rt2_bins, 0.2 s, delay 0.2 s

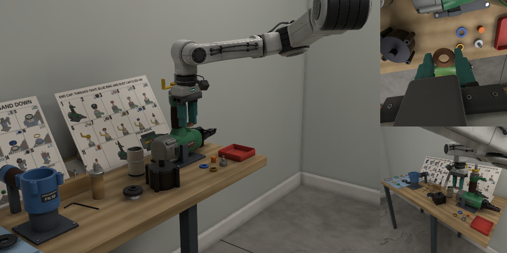R 794 127 170, -1 0 -100, 23 -97 0, 37. Camera -342 912 555, 79 -55 -28, -58 -81 -3

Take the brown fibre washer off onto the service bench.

0 122 130 92 128 128 128 182
